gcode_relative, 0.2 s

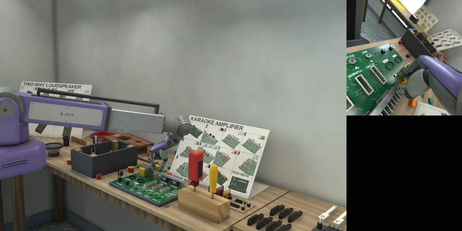R 613 -186 73, -1 0 -100, -28 96 0, 17, tips 15 31 122, 24 63 123, 6 64 123, -8 31 77, -18 32 68. Base. Camera -519 -1331 646, 72 67 -21, 69 -73 3

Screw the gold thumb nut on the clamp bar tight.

G91 G1 X0.2 Y0.0 Z-0.3 A0.2 B-0.3 C-21.0 S1.6
M100 (thumb) 0.8 3.4 -1.3
M100 (index) -0.2 -2.6 -1.1
M100 (middle) 0.5 -2.7 -0.9
M100 (ring) 0.1 -0.6 -1.3
M100 (little) 1.4 -0.3 -1.6
